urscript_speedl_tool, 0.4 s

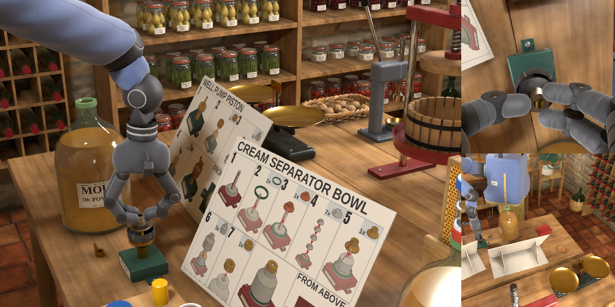R -194 612 1147, -9 100 -2, -97 -9 -22, 9, tips 0 -19 158, 15 14 160, -15 11 160. Base. Camera 729, -1 38 92, 100 2 0

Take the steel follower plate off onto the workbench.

speedl(in_tool([-0.031, -0.008, -0.081, 0.00, 0.00, 0.09]), a=5)
rq_move(255)
set_thumb([0.000, 0.006, -0.002])
set_index([0.000, -0.005, -0.001])
set_middle([0.000, -0.004, 0.002])
set_base([0.000, 0.000, 0.000])
